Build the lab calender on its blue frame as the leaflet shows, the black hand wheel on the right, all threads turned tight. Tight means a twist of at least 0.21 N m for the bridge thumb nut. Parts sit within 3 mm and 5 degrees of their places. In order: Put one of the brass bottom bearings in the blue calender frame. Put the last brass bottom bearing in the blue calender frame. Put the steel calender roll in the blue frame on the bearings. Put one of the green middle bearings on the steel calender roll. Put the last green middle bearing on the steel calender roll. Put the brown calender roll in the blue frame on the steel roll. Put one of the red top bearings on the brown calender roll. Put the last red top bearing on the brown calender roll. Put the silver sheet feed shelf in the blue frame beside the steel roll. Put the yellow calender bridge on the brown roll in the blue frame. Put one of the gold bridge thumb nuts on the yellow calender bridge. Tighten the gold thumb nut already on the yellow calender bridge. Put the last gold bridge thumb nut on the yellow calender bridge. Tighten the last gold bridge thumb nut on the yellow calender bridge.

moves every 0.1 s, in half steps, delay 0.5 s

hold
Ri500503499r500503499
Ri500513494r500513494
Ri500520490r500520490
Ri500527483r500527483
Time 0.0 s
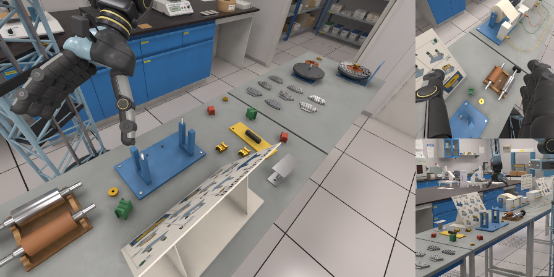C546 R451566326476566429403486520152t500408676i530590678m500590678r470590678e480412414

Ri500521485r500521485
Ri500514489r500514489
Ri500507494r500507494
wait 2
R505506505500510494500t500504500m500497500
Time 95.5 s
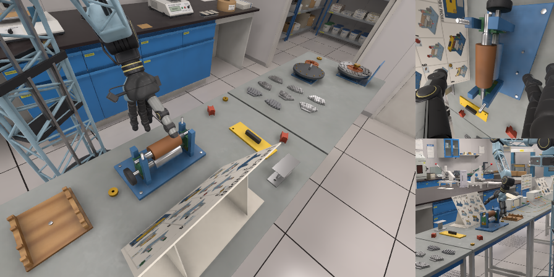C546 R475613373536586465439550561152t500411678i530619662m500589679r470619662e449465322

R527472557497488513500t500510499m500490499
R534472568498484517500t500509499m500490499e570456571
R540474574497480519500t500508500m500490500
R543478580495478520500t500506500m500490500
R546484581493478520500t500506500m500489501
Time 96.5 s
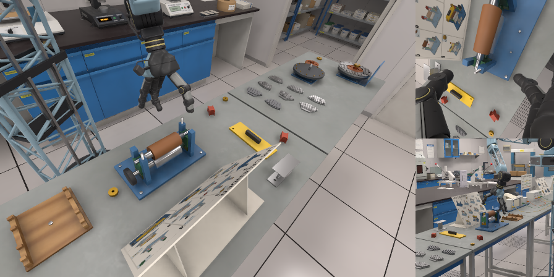C546 R485604394526591467420540546118t500426676i530624657m500567678r470624657e469453341

R550514580488478518500t500509500m500488500
R547522579488478518500t500510500m500488500e544530590
R545526577488478516500t500509500m500489500
R544532575488478516500t500509500m500495500
R544538575485478514500t500510500m500496500
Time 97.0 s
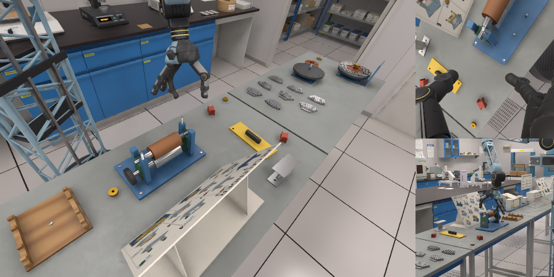C546 R497604415517592464407527526090t500437676i530624657m500550678r470624657e486449366

R541544572485480514500t500511500
R540550568485478512500t500512500m500498500
R536554561484478510500t500501500m500497500
R531558556484478510500t500508498i500496503m500485496r500496503
R527560547486482508500t500502500i500501500m500499500r500501500
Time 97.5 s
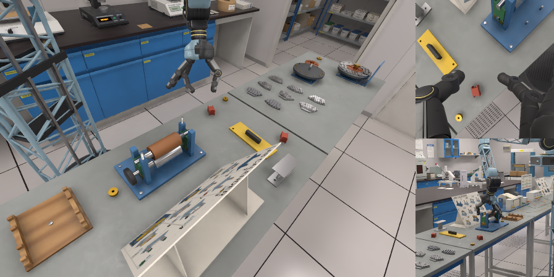C546 R509610435511589457401514505063t500449676i530624657m500536678r470624657e497456391

R522558536487484507500t500505500m500504501e501572562
R515550525491488504500e498558548
R508538516494490502500e497540538
R504526509496494501500m500501500e497522521
R499520504t500501500
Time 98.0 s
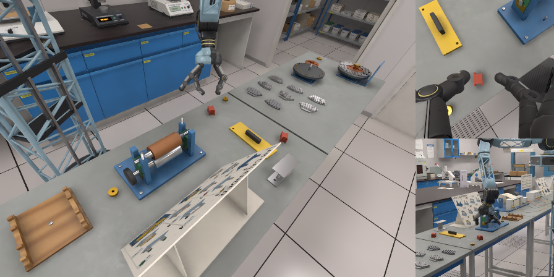C546 R519624451509584446401501485043t500460675i530622658m500526676r470622659e503472416

R502508499
hold
hold
R499512498m500499500
R501526496499498498500
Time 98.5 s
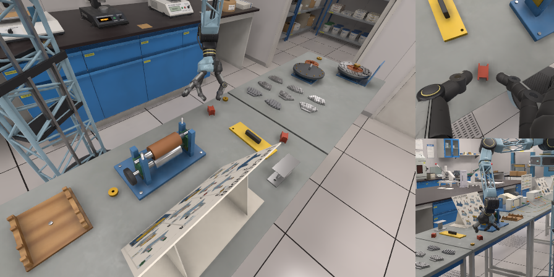C546 R521635456511580441403496477046t500464676i530625656m500533678r470625657e503486429

R501538496t500506499i500497502m500491498r500498502
R501538498t500501500i500499500m500499500r500500501
R500534500t500501500m500498500
R500528500t500507499i500498502m500489498r500497503
R502518499t500500501i500501500m500499500r500500499
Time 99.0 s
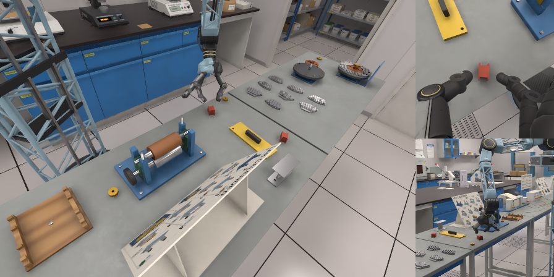C546 R522637456511580441403496477045t500464676i530625656m500533678r470625657e502487429

R499512498t500503501m500499501r500501499
Rt500504501m500499502
Rt500509500m500496501
Rm500495500
Rt500506500m500494500
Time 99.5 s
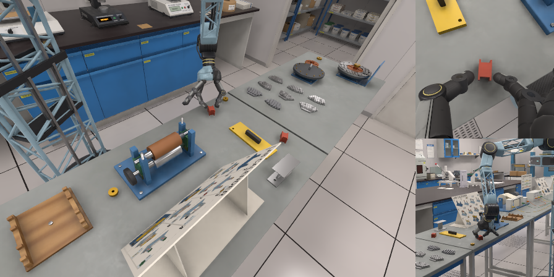C546 R522646455512580441403497476032t500469675i530623658m500524677r470623659e501495431

Rt500505498i500499501m500490496r500499501
Rt500514494i500495504m500475489r500495504
R498496501t500522490i500493506m500465482r500493506
R497482497500498500500t500519492i500492506m500472487r500493506
R496464493t500516494i500492506m500475489r500492506
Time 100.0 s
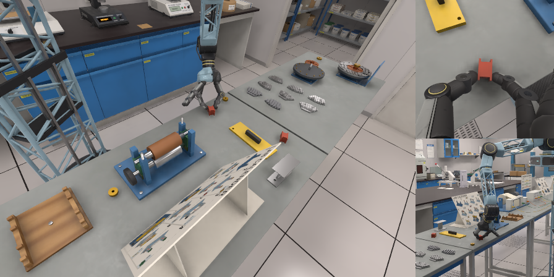C546 R522647455512580441403497476025t500475676i530624657m500523679r470625657e501496431

R491444480500494500500t500514495i500492506m500477491r500492506
R485430467500490500500t500513495i500492505m500479491r500492506
R478422446500484500500t500512496i500492505m500480492r500492505
R471420429498482501500i500492505r500493504
R463422414498480501500t500511496i500492505m500481493r500496502e497410433
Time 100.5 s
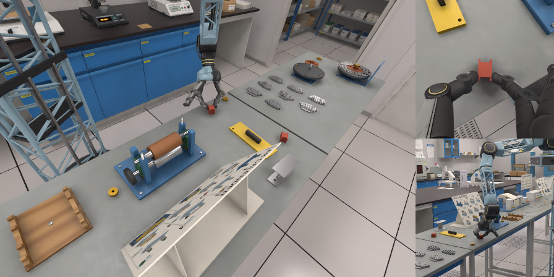C546 R522644455513580441403497475021t500476675i530617664m500521678r470618663e501495431

R459426407498480501500i500492505r500495503
R457434399498480501500i500494503m500482493r500494503
R457438398498478501500
R456444396498478501500
R456446394498478501500t500511496i500498501r500496501
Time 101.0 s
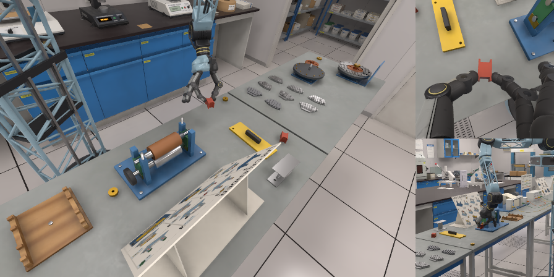C546 R517626443520580443407498463022t500476675i530605671m500521678r470605671e503475421

R454454392498480501500i500497501r500496501
R454460394498480501500e469448419
R458472401498482501500
R464484410498484501500
R472502431500488500500
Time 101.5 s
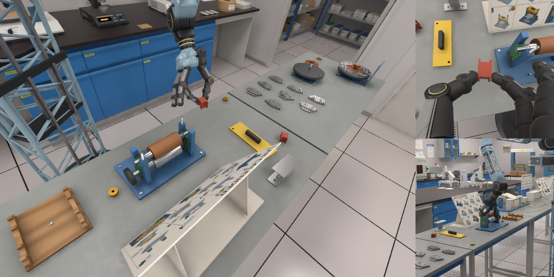C546 R506610417532579448416498446022t500476675i530597675m500521678r470599675e499453403

R479516452500492500500
R487528474
R495530487498498501500
R499524496
R500514500
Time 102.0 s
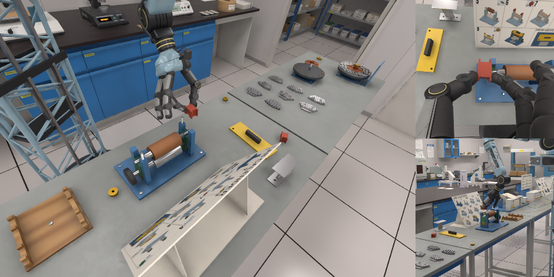C546 R496602392540579454426497432022t500476675i530594676m500521678r470595676e492442384

hold
R500502500
hold
hold
hold
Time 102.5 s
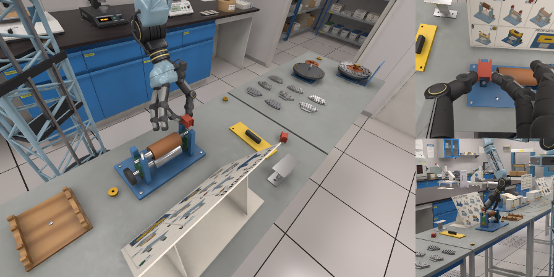C546 R494608387541579455429497430022t500476675i530594676m500521678r470595676e491447378

R500502500497500497500
R500508500495502495500
R498512501
R500512500
R500510500
R500510500
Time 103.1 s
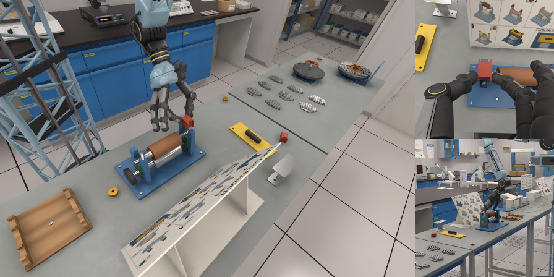C546 R494609387541579454429497430022t500476675i530594676m500521678r470595676e491448378

R500510500
R500508500
hold
hold
hold
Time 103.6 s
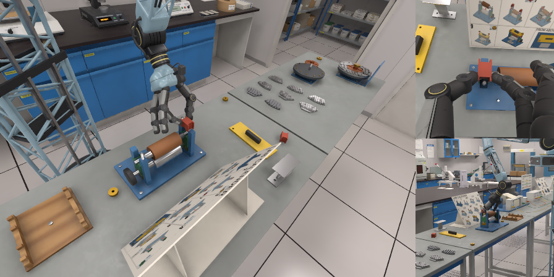C546 R494611387542577452428497431022t500476675i530594676m500521678r470595676e493453380

R500512500
R500526500
R498530501
R498522501t500508497m500487495
R500514500t500503499m500495499
R499508498t500499500m500501500
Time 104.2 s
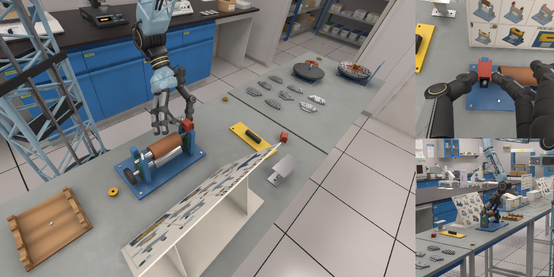C546 R494613387542577452428497431022t500476675i530594676m500521678r470595676e493455380

hold
Rt500499500
Rt500499500m500501500
Rt500497500i500502499m500503500r500502499
Rt500496500m500504500
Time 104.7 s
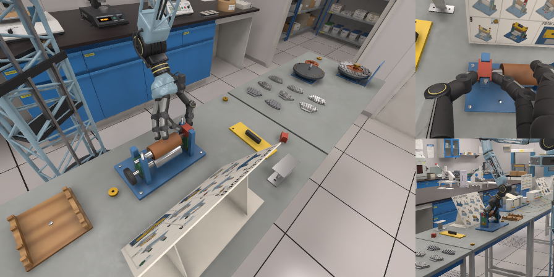C546 R494619387542577452428497431023t500475676i530594676m500522678r470595676e494461380

Ri500505498r500505498
Rt500499500i500515492r500514493
R495492505i500519489r500517490
R489480513i500518489r500516490
R483466523i500515489r500514490
R480458528i500510492r500510492
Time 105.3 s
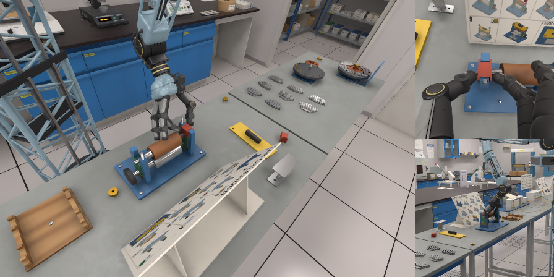C546 R494619387542577452428497431031t500471676i530596676m500526678r470596675e494461379

R486454535r500507494
R500454539i500503497r500504496
R522456546t500496500m500504500r500503498
R544462551t500494500m500506500
R566470549500498500500t500494500
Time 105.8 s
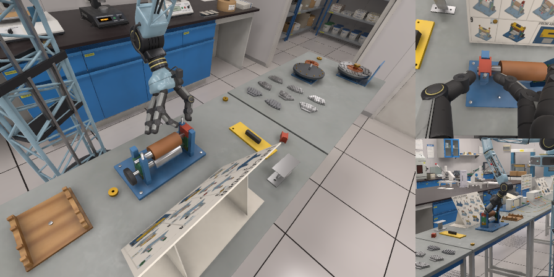C546 R491614390542577452428497431033t500471676i530620661m500527678r470619662e494458380

R585478548500496500500
R595484541501490502500
R598490535501482502500m500501500
R597496524503470503500
R593502517503458505500
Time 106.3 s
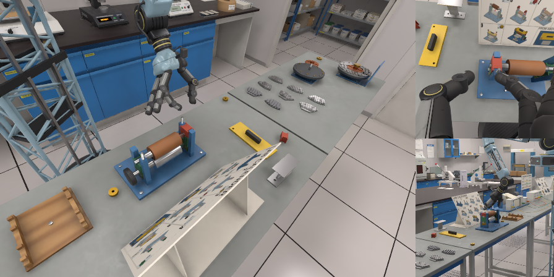C546 R496603401542577452428497431041t500467676i530624657m500531678r470625656e494448388

R591504509502450506500
R591508507502446506500
R590512506502444506500
R591514501502444506500
R590516497502444508500
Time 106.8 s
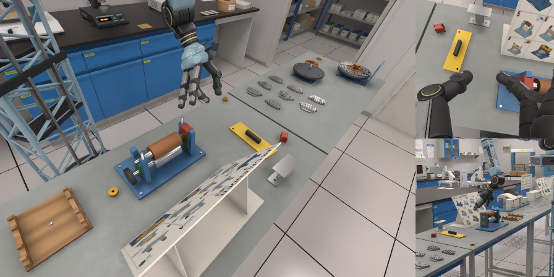C546 R520601410548578460440496420046t500464676i530624657m500533678r470625657e494440395

R590518495500442508500
R591520493500442506500
R591524491500444506500
R590526487498444507500
R590526487497444505500
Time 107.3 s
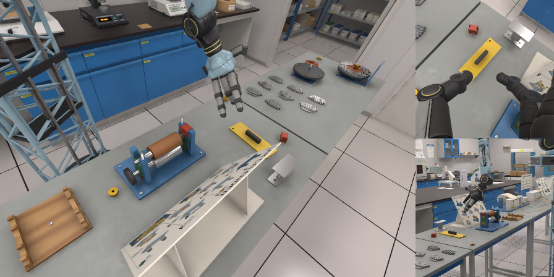C546 R544604413556581485483493402046t500464676i530624657m500533678r470625657e492437392

R587530486497444505500
R587532484497444505500
R584534480495446503500
R582536481495448503500
R574536483495452503500
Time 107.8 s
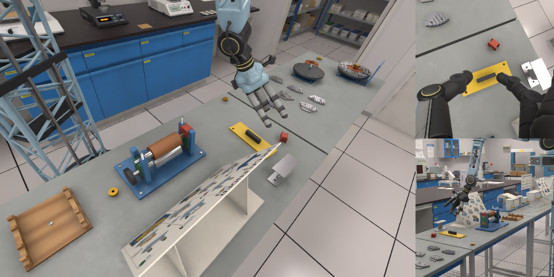C546 R568609412551585511533492406046t500464676i530624657m500534678r470625657e491443383

R565538481496458501500
R560536483496462499500
R550536487496468499500
R541532491498474501500
R525526493498484501500
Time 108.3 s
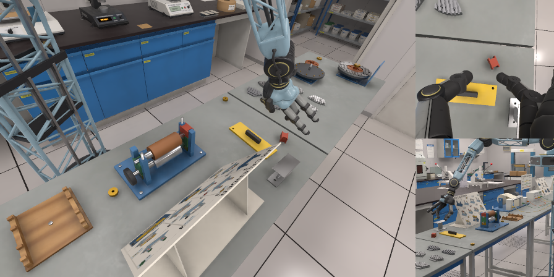C546 R590617410537588529573491432046t500464676i530624657m500534678r470625657e490466370

R515518494
R506506498499498498500
R500504500
hold
hold
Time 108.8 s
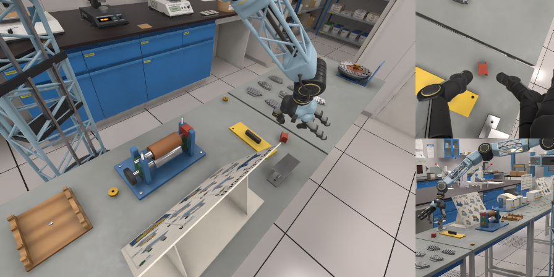C546 R603626407526589536590491457046t500464676i530624657m500534678r470625657e491494373

R500500500
R500510500e497512497
R500526500e499526496
R500538500e498536499
R500534500e499532498
R500520500e499522498
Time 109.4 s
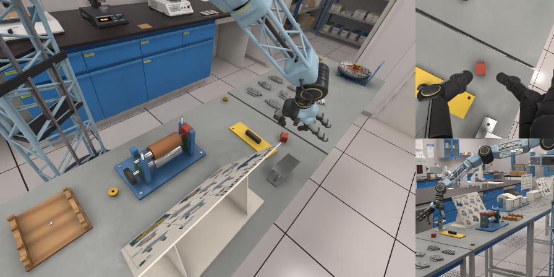C546 R604628406526589537591490459046t500464676i530624657m500534678r470625657e491499376

hold
hold
hold
hold
hold
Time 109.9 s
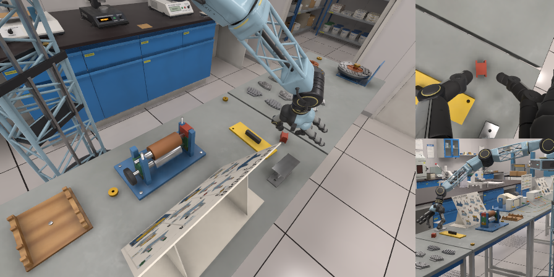C546 R604635406526589537591490459046t500464676i530624657m500534678r470625657e491506375

R499514502t500503500m500497500
R497528503i500499501m500495499r500499500
R495540505499498498500t500510498i500495505m500484496r500497503
R499540502t500502500i500501500m500499500r500501499
R499536502
R499528502t500499501m500502502
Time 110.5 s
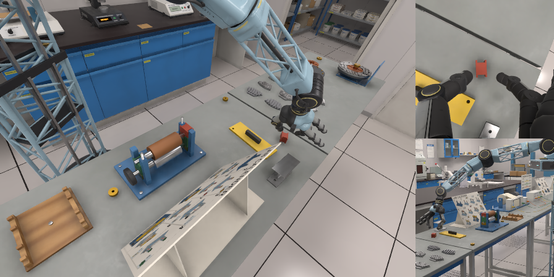C546 R604635406526589537591490459046t500464676i530624657m500533678r470625657e491507375

R499520502t500504501m500495501
R500512500t500508500m500491500
Rt500511500m500494500r500502498
R500500500498500501500t500505500m500494500
Rt500503498i500500499m500491497
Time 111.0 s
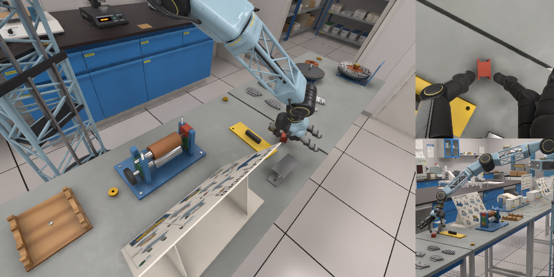C546 R603644407526589537591490460036t500469675i530624658m500528678r470623659e490515379

R500500500t500512495i500497502m500476490r500499501
Rt500521490i500494505m500465482r500495504
Rt500524490i500493505m500465482r500492507
R499496498t500522491i500494504m500467484r500491507
R498482499500504500500t500518493i500496503m500472487r500492506
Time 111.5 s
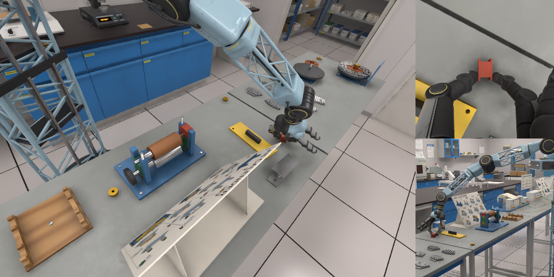C546 R603647407526589536591489460024t500475676i530624658m500523679r470622659e490518380

R491466496500506500500t500516494i500499500m500475489r500493505
R480452493500512500500t500514495m500477491
R468446490500520500500t500513496i500501499m500480492r500497502
R459442486500528500500t500512496m500481493r500498501
R448444484502534499500e493382458
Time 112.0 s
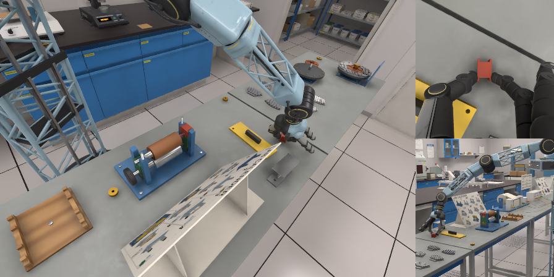C546 R603646407526590536591489460021t500476675i530608670m500520677r470613666e490518381

R442446482502538499500t500511496m500482493r500498501
R435450480501540502500m500483493r500496502
R432450478501540502500
R424452478501544502500r500496502
R415452475501550502500r500496502
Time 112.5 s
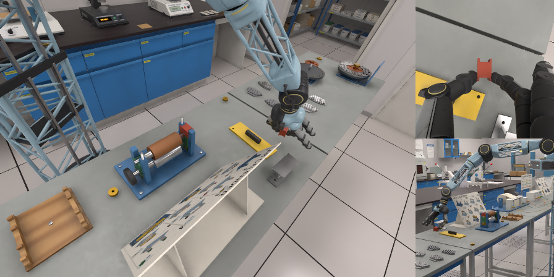C546 R596634405533589530582489445022t500475676i530603673m500520678r470607671e490496370

R410450470501554502500m500483494r500496502
R403452469501556502500
R403456467501556502500r500497501
R400460466499558502500
R400464466499558502500r500497501e499430577
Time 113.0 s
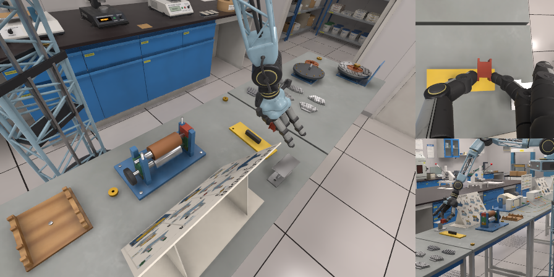C546 R579621398542589517556489418022t500475676i530603673m500520678r470602673e489464371

R399466468499558502500e497438569
R399468468499556502500e494448557
R398472466501558502500e492456550
R398476466501558502500
R398478466499558502500
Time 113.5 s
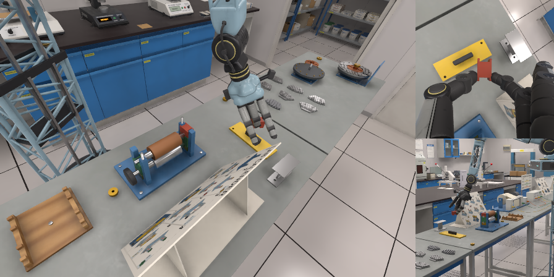C546 R553609388545589495508490401022t500475675i530603673m500520678r470597675e488439385

R396482467499554502500
R396484465501550502500
R393488462501542502500
R391490462501532502500
R389496461499520502500
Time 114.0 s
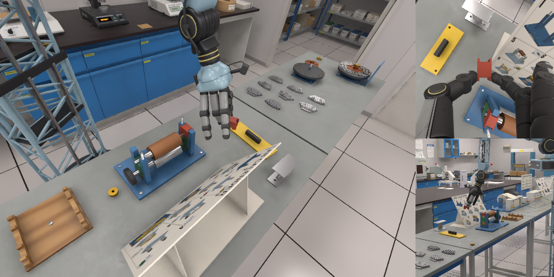C546 R527601379537589474458491410022t500475675i530603673m500520678r470596676e485425396

R388498459499510502500
R386502457
R388508457e473518412
R395514461e476528415
R407522466e481538420
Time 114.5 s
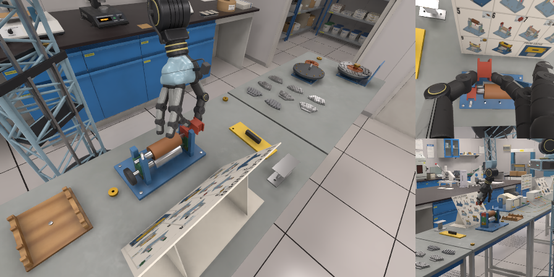C546 R499597368524589462428490431022t500475675i530603673m500520678r470596676e481419394

R425528474e488544431
R445534479e496550445
R467536486e503548462
R484534494e506546476
R493528498e509534487
